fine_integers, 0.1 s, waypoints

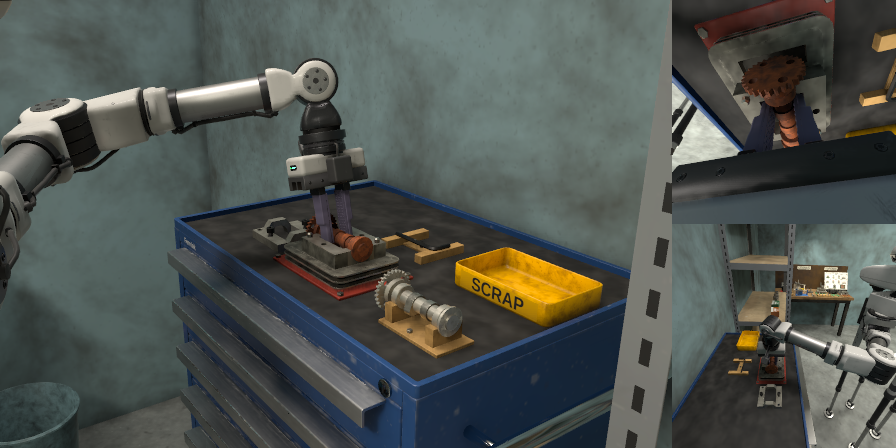R 767 -93 1015, -10 -23 -97, 92 -39 0, 23. Base. Camera -35 -618 1357, 79 52 -32, 55 -84 -1
76682,-9254,101532,24892,16486,-3120,2305,0,0,0

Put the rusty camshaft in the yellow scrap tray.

76682,-9254,105532,24944,16534,-3060,1466,-12,-32,0
